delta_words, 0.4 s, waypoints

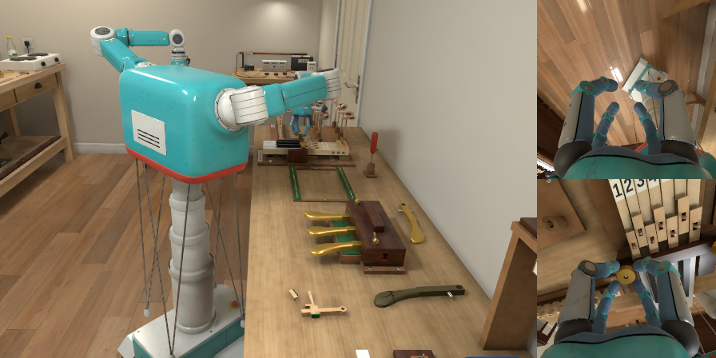R 147 516 1628, 0 100 0, -89 0 -45, 31, tips 0 -22 123, 22 0 123, 0 23 123, -23 0 123. L -380 391 1830, 1 100 1, 87 -1 50, 36, tips 0 25 123, 25 0 123, 0 -24 123, -25 0 123. Base. Camera 1460, 1 41 91, 100 -2 0

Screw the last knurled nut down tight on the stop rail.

R left 1 ccw 54 open 1t500501500i501500500m500501500r499500500 L right 0 open 1t500500500i500500500m500500500r500500500
